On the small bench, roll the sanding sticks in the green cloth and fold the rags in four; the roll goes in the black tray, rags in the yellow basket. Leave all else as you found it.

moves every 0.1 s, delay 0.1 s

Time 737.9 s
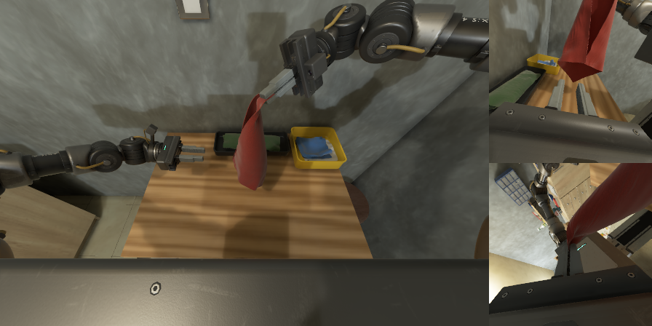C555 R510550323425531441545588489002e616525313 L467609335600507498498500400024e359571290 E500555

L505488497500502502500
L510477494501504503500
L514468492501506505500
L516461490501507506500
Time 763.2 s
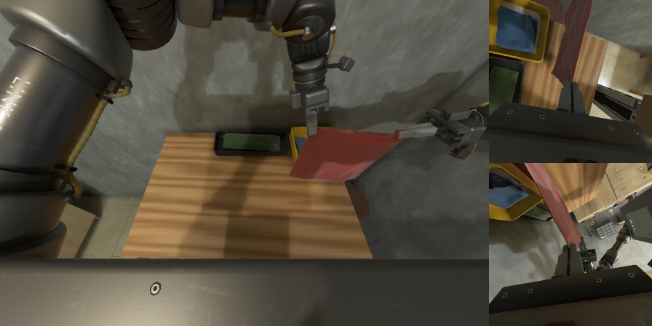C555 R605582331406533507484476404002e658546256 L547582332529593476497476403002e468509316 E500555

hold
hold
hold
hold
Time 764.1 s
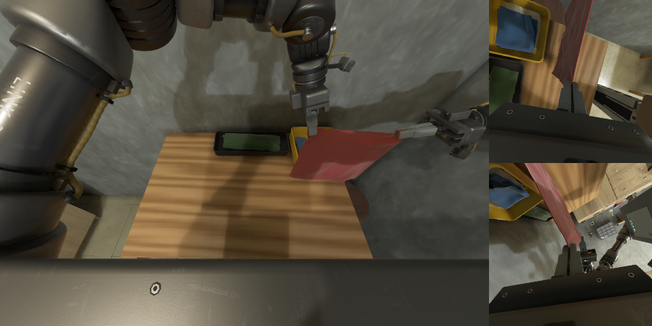C555 R605582331406533507484476404002e658546257 L547582332529593476497476403002e468509316 E500555

hold
hold
R499504500 L499503501
R499508500 L499508500
R498516498 L499516499e499506504
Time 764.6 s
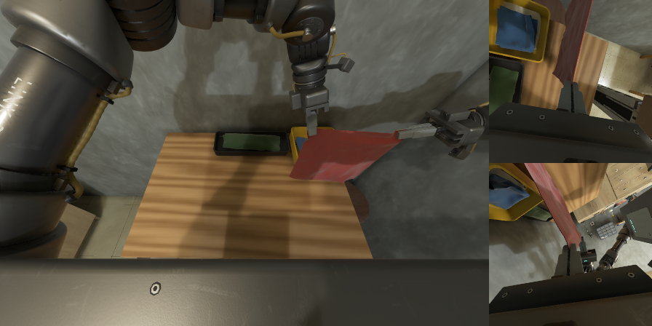C555 R605583331406533507484476404002e658546257 L547583332529593476497476403002e468509316 E500555

R498522496 L499522496
R498524490 L499524490
R499523484 L500523484
R499522480 L499521481
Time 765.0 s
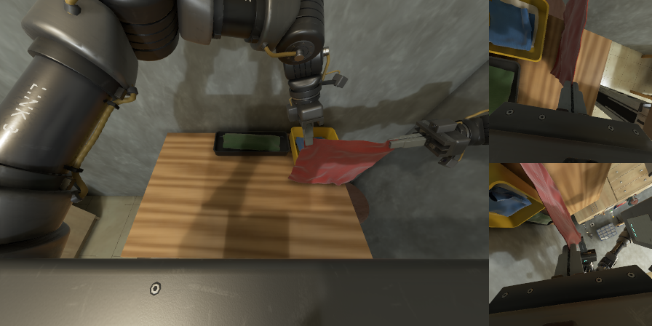C555 R604591328406533507484476404002e658548256 L547592329529593476497476403002e468513318 E500555

R500521479 L499521479
R500521479 L499521478
R499520479 L500520478
R499520478 L499520478
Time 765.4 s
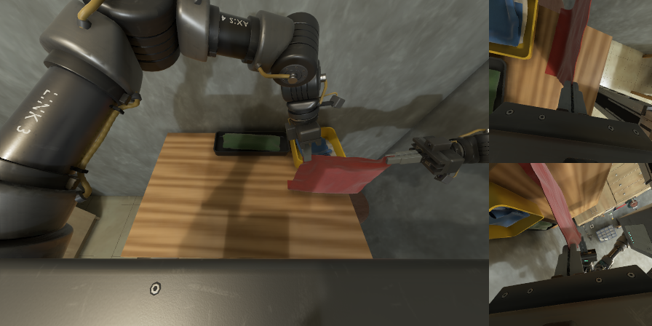C555 R604600320406533507484476404002e659551250 L547600321529593477497476403002e466518321 E500555

R499520478 L499520478e501509503
R499520478 L499520478
R499520478 L499520478
R500520478 L499520478
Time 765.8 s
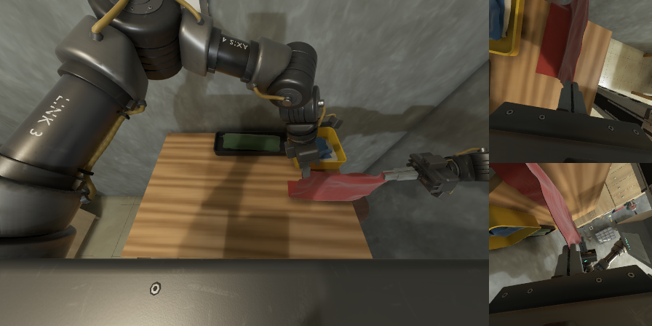C555 R604608312406533507484476404002e660553244 L546608313529593477497476403002e466522323 E500555

R500520478 L499520479
R499521481 L499522481
R499523486 L500523486
R500524498 L500524498
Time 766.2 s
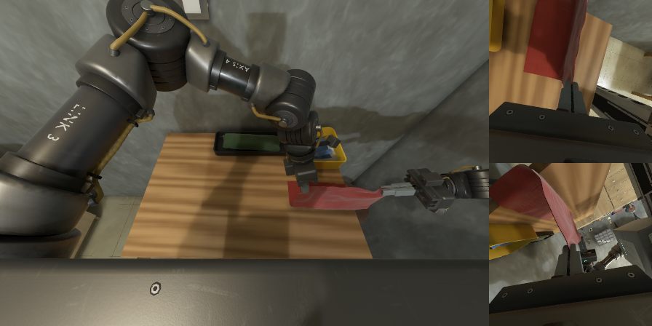C555 R603617303406533507484476404002e660554240 L546618304529593477497476403002e468529324 E500555

R500523510 L500522511
R500520520499500500500 L500520521499499500500
R500518524498500501500 L500518524
R500518523497501502500 L499518523498499500500e500511502
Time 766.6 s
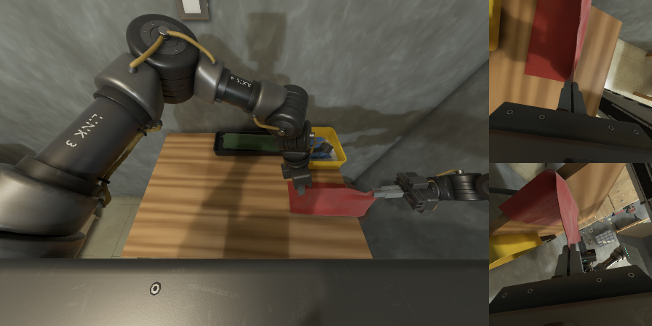C555 R603625308406532506485475404002e660555246 L546625309529593476498475403002e468534325 E500555

R500518521496501503500 L500518521496500499500
R501519519494501504500 L500519519494500499500
R500519518492500506500 L500520518494499498500
R500517515492500506500 L500518515494499498500
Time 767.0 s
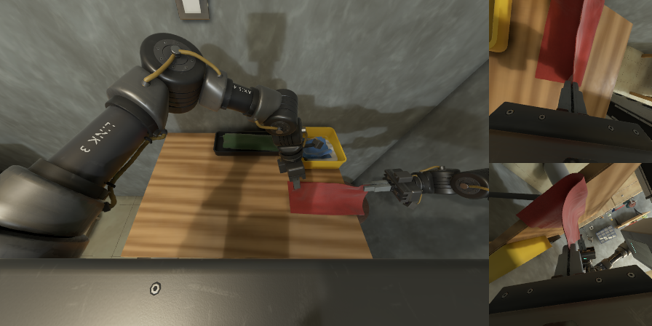C555 R604633317404527504487466407002e656561262 L546633318530590469498469405002e469543326 E500555

R499514511494500505500 L500514512495499498500
R500509507496500503500 L500509507496500499500
R500506503497500502500 L500506504
R500502502 L500503502499500500500
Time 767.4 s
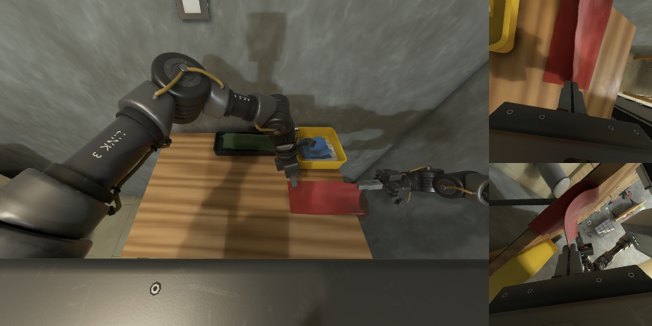C555 R604637320403522502489460409002e654567266 L546638321532588464498463407002e469547326 E500555

hold
hold
hold
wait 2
R500501501497501501500 L500501501499500500500
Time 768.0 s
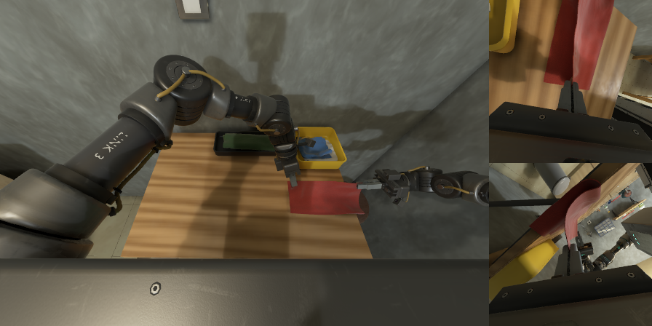C555 R604638321402522502489459409002e653568267 L547638322532588464498463407002e470548326 E500555

R500503502493502501500 L500503502499501500500
R500506504488503502500 L500506504499502500500
R500507506485504502500 L500507505499502500500
R501508506483505502500 L501508506498502500500
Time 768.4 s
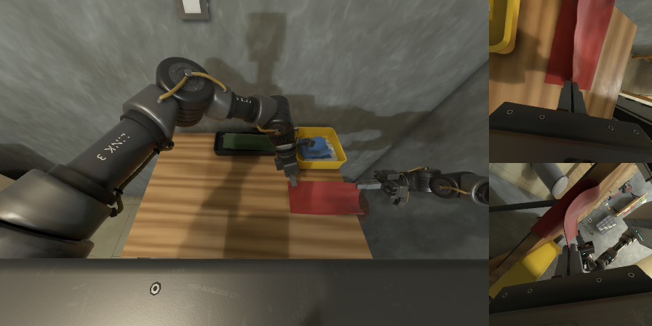C555 R604639321402520503488452413002e653570268 L547639323531587463497462408002e471549326 E500555

R501507506483505502500 L501508506498502500500
R501508506483505502500 L501508505499502500500
R500508506483504502500 L500508505
R500509506483504502500 L501509506500501500500
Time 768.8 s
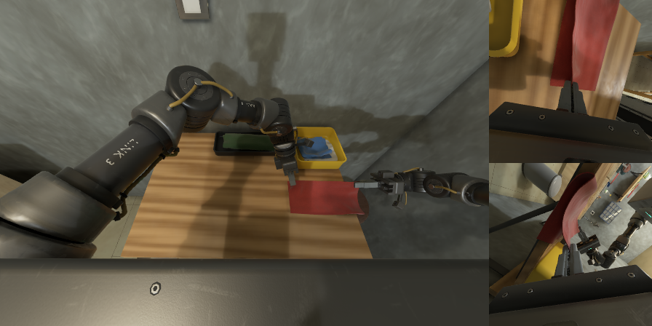C555 R604642324402518504484432428002e651575269 L547643325530587460494460409002e474552324 E500555

R500508506484504502500 L500509506
R500509505485504502500 L501508505
R501507504487504502500 L500507504
R500505503490503502500 L500505503
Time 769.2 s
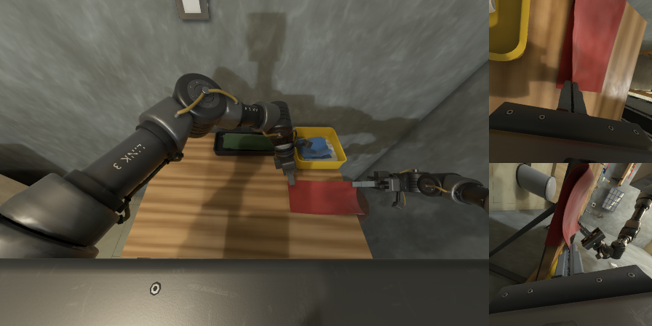C555 R605646326402516506483418445002e649579271 L547646327530586460493460409002e476555323 E500555

R500503502494502501500 L500503502
hold
hold
hold
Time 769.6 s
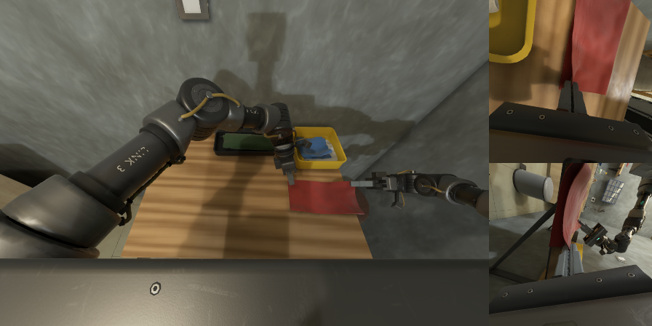C555 R605647327401515507483413454002e648582271 L547648328530587460493460409002e477557322 E500555

R500499500500500500512 L499499500499500500512
R500498500
R501498500 L499498500
R502498500 L500498499
R504499500 L500494499
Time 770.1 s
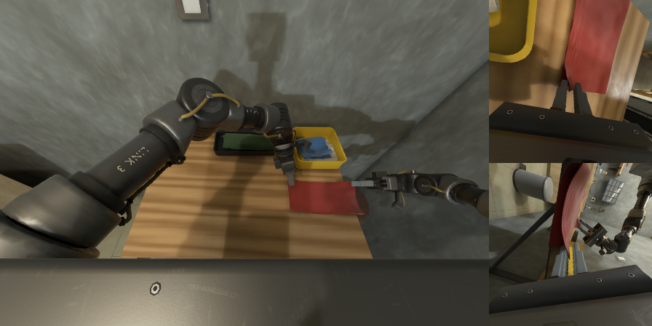C555 R605647327401515507483413454014e648582271 L547647328530586459493459409014e477557322 E500555

R506499500 L499490499
R510500499 L496482499501500500500
R515500498500500500532 L492476499501500500516
R517501497498500500500 L482474499503499498500
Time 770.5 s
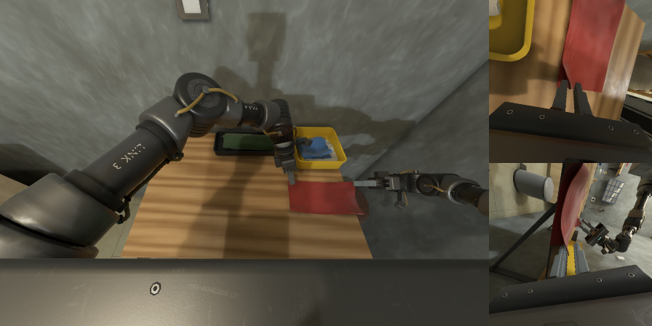C555 R608647327401515507483413454014e648582272 L546642328530587460493460409014e474551324 E500555

R517502495496500500500 L472476499504499497500e457475515
R512503493492500501500 L465480499505499495500e447476516
R507504490489500502500 L463483499506499495500
R503505488487500502500 L462484499506498495500
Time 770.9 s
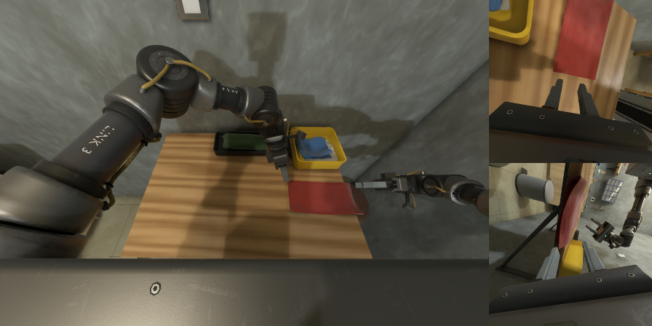C555 R614647325401515507484410459046e647583273 L538634328534587465493465407030e460544329 E500555

R502505488487500502500 L463484498506498496500
R502506489487500502500 L463485498506498496500
R501506489487500502500 L463485499506499495500
R501506489487501501500 L463485499506499495500e451486497
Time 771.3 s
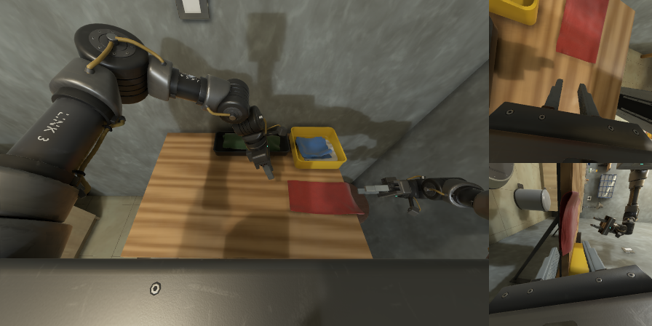C555 R615649321401513504487404476046e646584273 L523628327540588474494474404030e439538331 E500555

R501505489487501501500 L462485499506498495500e452485494
R502504489488500502500 L462484499506498496500
R501504491490500502500 L462484499506498496500
R501503494493500501500 L463484499506499496500
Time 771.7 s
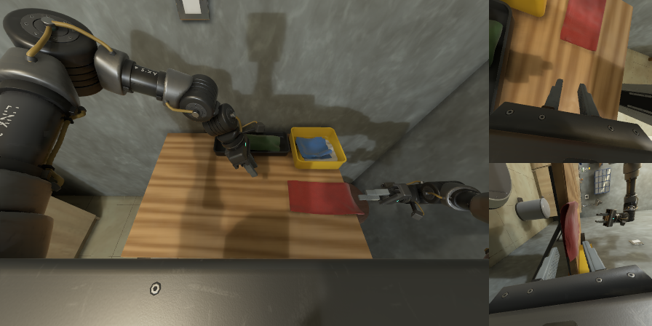C555 R616652316401511503489401495046e645586273 L506621327547587484495484401030e415532328 E500555

R500502496496500500500 L463485499506499495500
R500501498498500500500 L463484499506499495500e453491481
L463485499506498495500e454491478
L466485499506498496500
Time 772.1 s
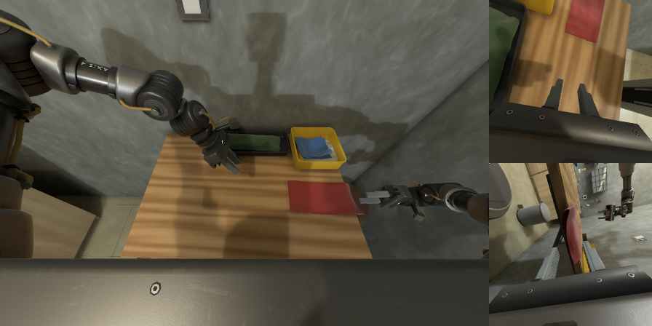C555 R616653315401510502490401500046e645587273 L493616327553585491496492400030e401530323 E500555

L471488498505499497500
L479491499504499498500
R500500500 L486495500
L494497500501500499500
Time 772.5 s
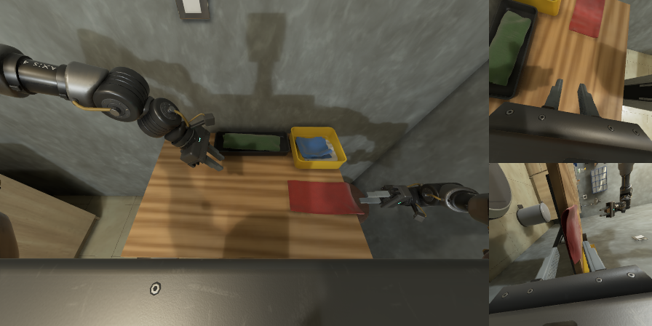C555 R616652315401510502490401500046e646586273 L482611326557582498498499400030e386527315 E500555

hold
L500500500
hold
hold
hold
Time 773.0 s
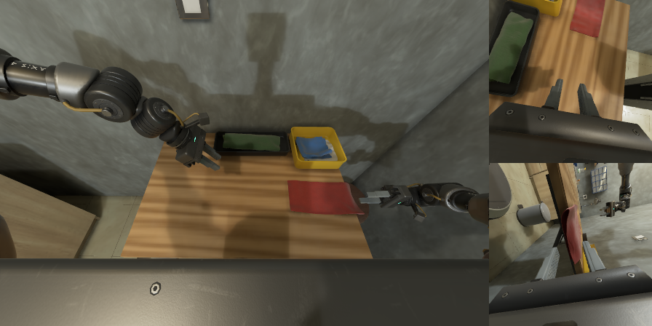C555 R616653315401510502490401500046e645586273 L480610326558582499498500400030e384527314 E500555

R494500499
R488500499
R481499499
R478499500
R479499500
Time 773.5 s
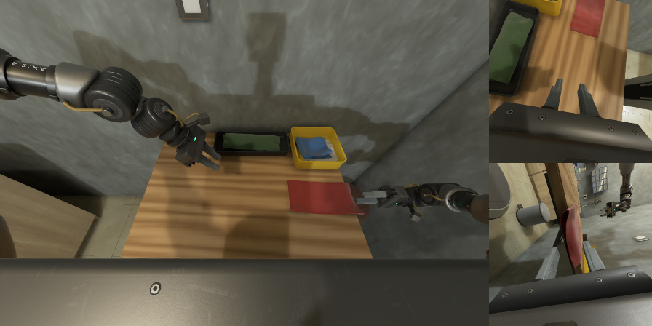C555 R612653314401510502490401500046e646585271 L480610326557582499498500400030e384527314 E500555

R483499501
R488499500
R490499500500500500496
R494497500
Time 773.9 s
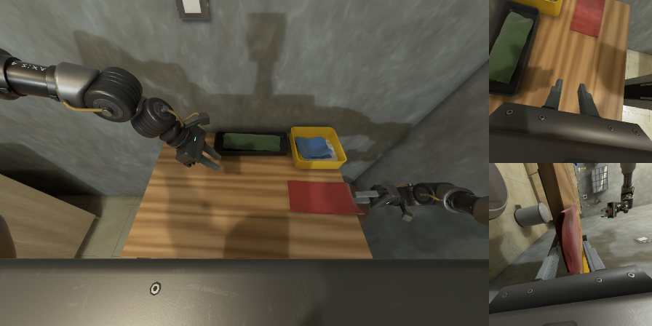C555 R605652315401510502490401500046e648585269 L480610326557582499498500400030e384527314 E500555

R497495500500500500490
R501494500
R504494500500500500494
R506494500
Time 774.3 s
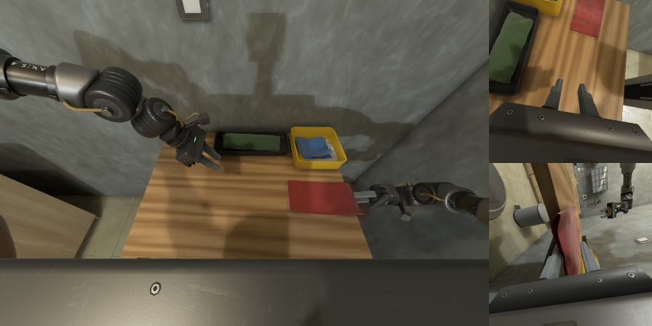C555 R603651315401510502490401501036e648584268 L480610326557582499498500400030e384527314 E500555

R506494500500500500496
R504495500
R502497500
R498499500
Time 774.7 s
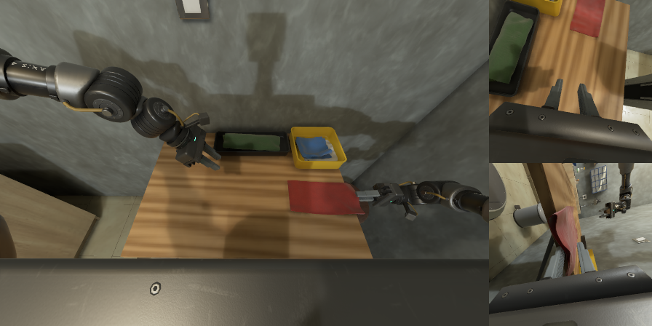C555 R605649315401510502490401501026e649582268 L480610326557582499498500400030e384527314 E500555

R496500500500500500496
R494500500
R495501500
R497501500
